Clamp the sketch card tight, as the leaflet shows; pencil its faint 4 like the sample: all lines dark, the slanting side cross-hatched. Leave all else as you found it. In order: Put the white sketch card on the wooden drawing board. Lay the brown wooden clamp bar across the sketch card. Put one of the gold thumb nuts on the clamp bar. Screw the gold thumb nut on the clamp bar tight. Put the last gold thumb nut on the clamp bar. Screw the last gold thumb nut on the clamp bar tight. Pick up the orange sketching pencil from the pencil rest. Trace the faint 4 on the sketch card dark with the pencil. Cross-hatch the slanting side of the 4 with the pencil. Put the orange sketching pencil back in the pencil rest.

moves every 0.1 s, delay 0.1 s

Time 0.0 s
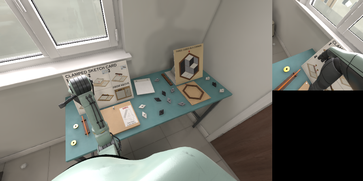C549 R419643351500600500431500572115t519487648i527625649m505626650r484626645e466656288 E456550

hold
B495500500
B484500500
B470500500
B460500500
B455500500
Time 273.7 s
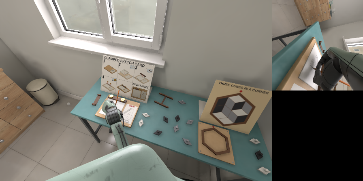C548 R460681370532577555414500550000t522545629i525563631m508554576r487552568e502668254 E568548

R501497500
R506496504
R511497507
R509499506
R505501504
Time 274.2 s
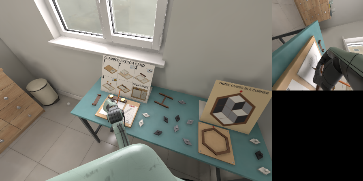C548 R463680371532577555414500550000t523545629i525563631m508554576r487552568e502668255 E568548

R502503502
R500505500
R500504500
hold
R498502502
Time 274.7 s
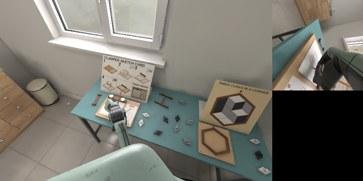C548 R464681373532577556414500550000t523545629i525563631m508554576r487552568e503668255 E568548

R496502505
R496501506
R496501506
hold
hold
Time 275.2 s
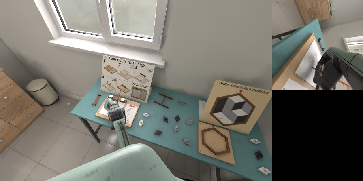C548 R462681375532577555414500550000t522545629i525563631m508554576r487552568e502668258 E568548

hold
R500499500
R500497499
R501496491
R502497483
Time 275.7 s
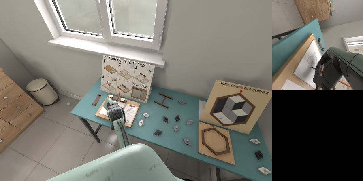C548 R462681375532577555414500550000t523545629i525563631m508554576r487552568e501668258 E568548

R501499485
R500501491
R500503497
R500505500
R500504500
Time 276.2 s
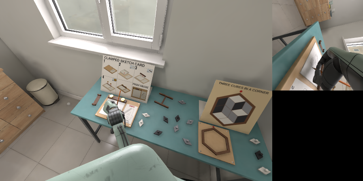C548 R463681369532577556414500550000t523545629i525563631m508554576r487552568e503669253 E568548

hold
R501502502
R502502505
R502501506
R502501506
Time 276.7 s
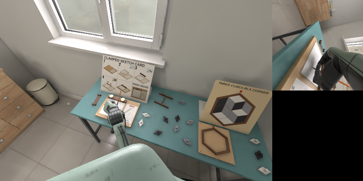C548 R463681370532577556414500550000t522545629i525563631m508554576r487552568e503669253 E568548

R503501506
R503501506
hold
hold
R500501501
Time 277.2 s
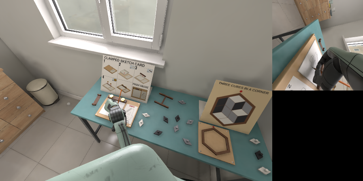C548 R464681372532577555414500550000t523545629i525563631m508554576r487552568e503668255 E568548

R499501501
R497501502
R495501502
R494501502
R495501502
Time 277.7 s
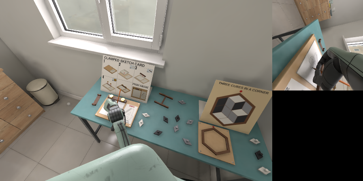C548 R462681373532577555414500550000t522545629i525563631m508554576r487552568e502668256 E568548

R497501501
hold
hold
R500501501
R501501503
R502501506
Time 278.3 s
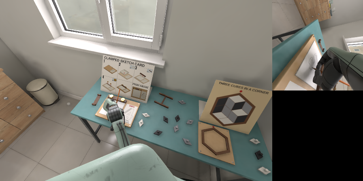C548 R461681373532577555414500550000t522545629i525563631m508554576r487552568e502668257 E568548

R503501507
R503501507
R503501507
R503501508
R502501508
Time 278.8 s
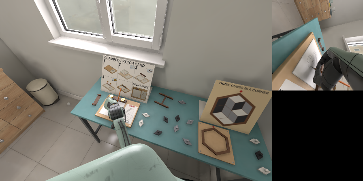C548 R463681376532577555414500550000t522545629i525563631m508554576r487552568e501667259 E568548

R502501507
R503501507
R503501508
R503501508
R503501508
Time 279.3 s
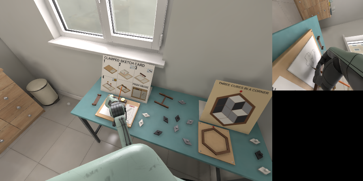C548 R464681380532577555414500550000t522545629i525563631m508554576r487552568e501667262 E568548

R503501507
R503501507
R503501508
R503501508
R503502507
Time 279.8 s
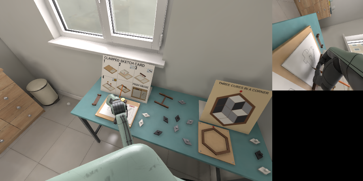C548 R465681384532577555414500550000t522545629i525563631m508554576r487552568e501666265 E568548

R503502506
R502501504
hold
hold
R501501501
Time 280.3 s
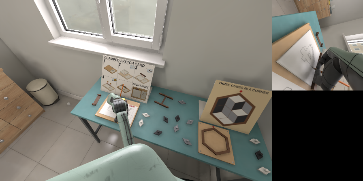C548 R466681386532577555414500550000t522545629i525563631m508554576r487552568e500665266 E568548

hold
hold
R500501501
R499501502
R498501504
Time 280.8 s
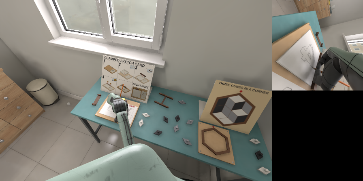C548 R466681386532577555414500550000t522545629i525563631m508554576r487552568e500665266 E568548

R497501506
R496502506
R496502506
hold
hold
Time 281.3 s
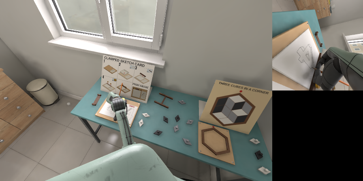C548 R464681389532577555414500550000t522545629i525563631m508554576r487552568e499665269 E568548

R500501501
R499501501
R497501502
R495501503
R493501503t504517492i504483487
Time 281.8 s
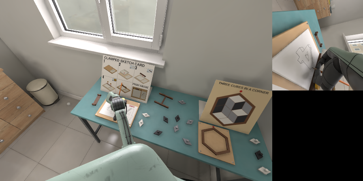C548 R463681389532577555414500550000t522545629i525563631m508554576r487552568e499664269 E568548

R493501503
R493501502
R493501502
hold
hold
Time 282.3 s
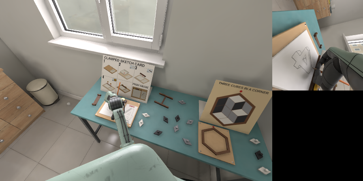C548 R460681390532577555414500550000t522545629i525563631m508554576r487552568e498664271 E568548

hold
R499502499
R497502498
R495502496
R494502495
R494502494
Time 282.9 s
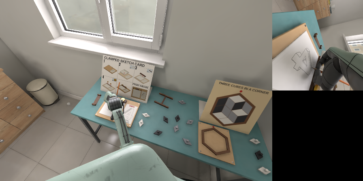C548 R459681389532577556414500550000t522545629i525563631m508554576r487552568e497664270 E568548

R493502494
R493502494
R493502495
R494502495
R493502495
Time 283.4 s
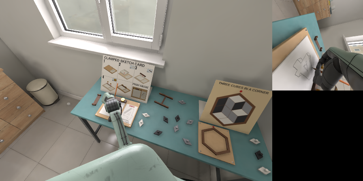C548 R456681387532577556414500550000t522545629i525563631m508554576r487552568e497664269 E568548

R493502495
R493502494
R493502494
R493502495
R493502495
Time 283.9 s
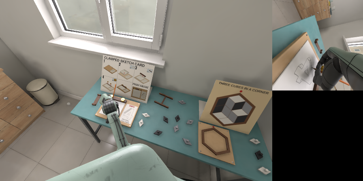C548 R453681384532577556414500550000t522545629i525563631m508554576r487552568e496665267 E568548

R493502495
R494502495
R494502495
R493502494
R493502494
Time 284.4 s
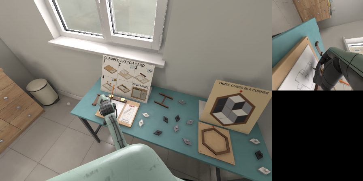C548 R450681382532577556414500550000t522545629i525563631m508554576r487552568e495665266 E568548

R494502495
hold
R498502498
hold
hold
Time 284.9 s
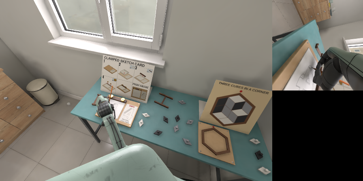C548 R447681380532577556414500550000t522545629i525563631m508554576r487552568e495665266 E568548

hold
R500499499
R500498498
R503498496
R507499493
R506501494
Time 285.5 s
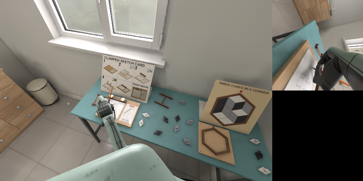C548 R448681379532577555414500550000t522545629i525563631m508554576r487552568e495665265 E568548

R502503499
R498503503
R496502505
R495501506
R496501507
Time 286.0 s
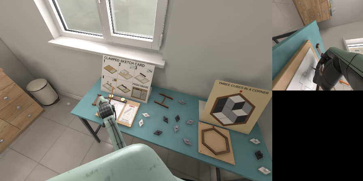C548 R449681379532577555414500550000t522545629i525563631m508554576r487552568e496665264 E568548

R497499505
R500497501t505517491
R504498495
R508499491
R507502494
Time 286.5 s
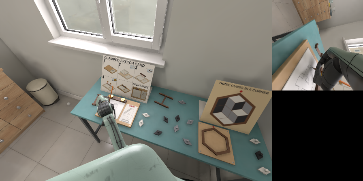C548 R448681380532577555414500550000t523545629i525563631m508554576r487552568e495665265 E568548

R502503499
R498503503
R496502505
R495501506
R495501506
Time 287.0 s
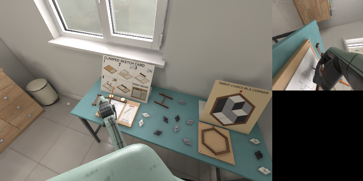C548 R449681379532577555414500550000t523545629i525563631m508554576r487552568e496665265 E568548

R497500504
R500498501
R505497496
R508499492
R506502494
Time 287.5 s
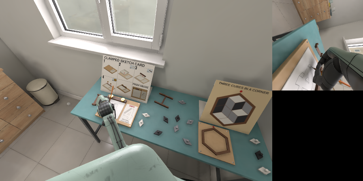C548 R449681380532577555414500550000t523545629i525563631m508554576r487552568e495665265 E568548

R502503498
R498503503
R496502505
R495501506
R495501506
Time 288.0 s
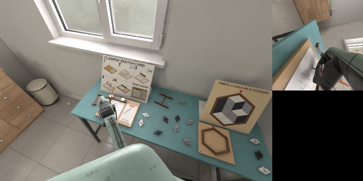C548 R449681380532577555414500550000t523545629i525563631m508554576r487552568e496665265 E568548

R497500504
R500498501
R505497496
R508499492
R506502494
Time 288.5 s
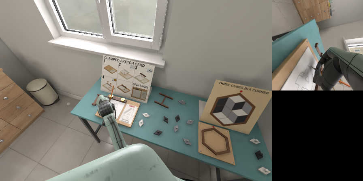C548 R449681380532577555414500550000t523545629i525563631m508554576r487552568e495665265 E568548

R502503498
R498503503
R496502505
R495501506
R495501507
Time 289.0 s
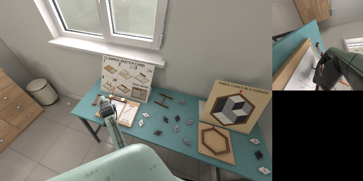C548 R450681380532577555414500550000t523545629i525563631m508554576r487552568e496665265 E568548

R497500504
R500498500
R504497496
R508499492
R506502494
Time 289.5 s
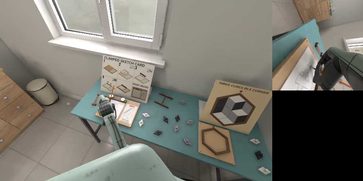C548 R449681381532577555414500550000t523545629i525563631m508554576r487552568e495665266 E568548

R502503499
R498503503
R496502505
R495501506
R496501506
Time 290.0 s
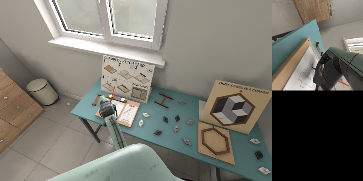C548 R450681380532577556414500550000t523545629i525563631m508554576r487552568e496665265 E568548

R497500504
R500498501
R504498496
R508499492
R506501493
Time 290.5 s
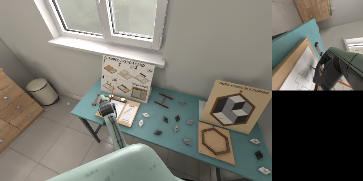C548 R450681381532577555414500550000t523545629i525563631m508554576r487552568e495665266 E568548

R502503498
R498503503
R496502506
R495501507
R496501506
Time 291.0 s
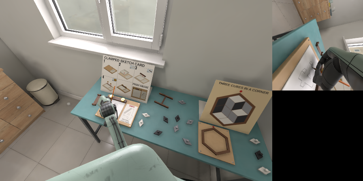C548 R450681381532577556414500550000t523545629i525563631m508554576r487552568e496665265 E568548

R497500504
R500498501
R504498496
R508499492
R506501493
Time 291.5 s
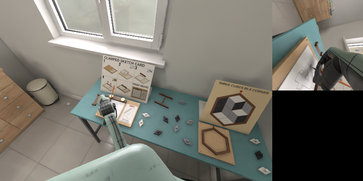C548 R450681381532577555414500550000t523545629i525563631m508554576r487552568e496665266 E568548

R502503498
R500503500
R500502500
hold
hold
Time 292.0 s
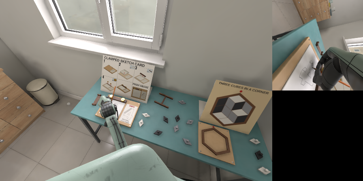C548 R452681380532577556414500550000t523545629i525563631m508554576r487552568e497666264 E568548

R499502503
R497502505
R496502506
R496502506
R498500504
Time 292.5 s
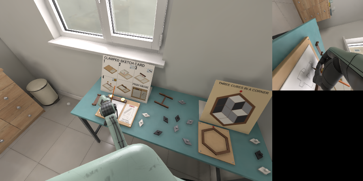C548 R451681381532577555414500550000t523545629i525563631m508554576r487552568e496665266 E568548

R500498501
R504498496
R507499493
R505502494
R502503498
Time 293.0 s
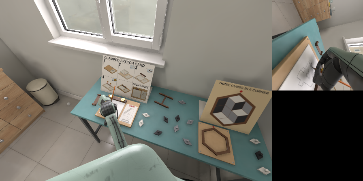C548 R452681380532577555414500550000t523545629i525563631m508554576r487552568e496665265 E568548

R499502503
R497502505
R496502506
R496502506
R497500504
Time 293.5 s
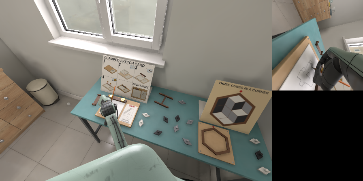C548 R451681382532577555414500550000t523545629i525563631m508554576r487552568e496665266 E568548

R499498501
R504498497
R507499493
R506502494
R502504498
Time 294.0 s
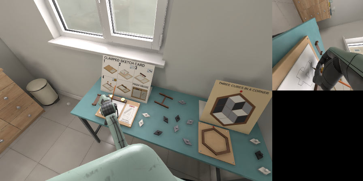C548 R452681381532577555414500550000t523545629i525563631m508554576r487552568e496665265 E568548

R498503503
R497502505
R496502506
R496502506
R497500504
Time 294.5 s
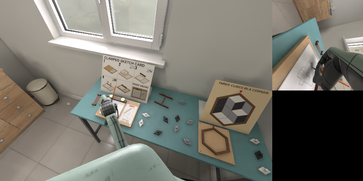C548 R451681382532577555414500550000t523545629i525563631m508554576r487552568e496665266 E568548

R499498501
R504498497
R507499493
R506502494
R502504498
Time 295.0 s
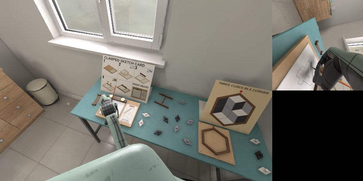C548 R452681381532577555414500550000t523545629i525563631m508554576r487552568e496665265 E568548

R498503502
R496502505
R496502506
R496502506
R497500504
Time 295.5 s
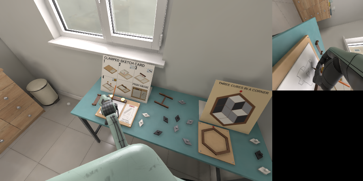C548 R452681382532577555414500550000t523545629i525563631m508554576r487552568e496665266 E568548

R499498501
R504498497
R507499493
R506502494
R502504498
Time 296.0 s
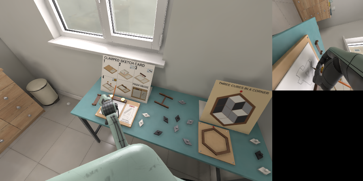C548 R453681382532577555414500550000t523545629i525563631m508554576r487552568e497665265 E568548

R498503503
R496502505
R496502506
R496502506
R497500504
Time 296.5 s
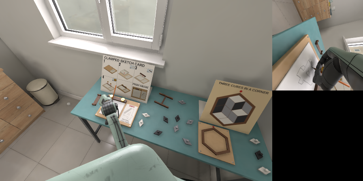C548 R452681383532577555414500550000t523545629i525563631m508554576r487552568e496665266 E568548

R499498501
R504498497
R507499493
R506502494
R502504498
